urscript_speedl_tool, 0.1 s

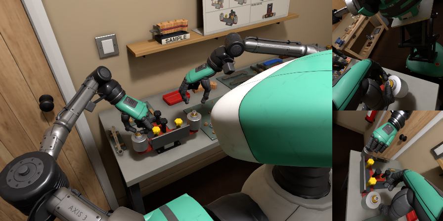R 81 429 603, 0 100 1, -99 0 15, 40, tips 15 19 124, 24 74 125, 6 74 126, -10 40 66, -21 39 59. L -117 491 508, 1 100 1, -97 0 24, 3, tips 17 -33 106, 18 -60 108, 6 -43 74, -10 -40 66, -21 -39 60. Base. Camera 627, -3 62 79, 100 5 0

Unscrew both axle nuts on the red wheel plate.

speedl(in_tool([0.000, 0.000, 0.000, 0.00, 0.00, 0.00]), a=5) # right
rq_move(148) # right
set_thumb([0.000, 0.000, 0.000]) # right
set_index([0.000, 0.000, 0.000]) # right
set_middle([0.000, 0.000, 0.000]) # right
set_ring([0.000, 0.000, 0.000]) # right
set_little([0.000, 0.000, 0.000]) # right
speedl(in_tool([-0.001, -0.001, 0.004, 0.00, 0.00, -0.20]), a=5) # left
rq_move(253) # left
set_thumb([0.000, 0.000, 0.000]) # left
set_index([0.002, -0.022, 0.003]) # left
set_middle([0.000, 0.000, 0.000]) # left
set_ring([0.000, 0.000, 0.000]) # left
set_little([0.000, 0.000, 0.000]) # left
set_base([0.000, 0.000, 0.00])
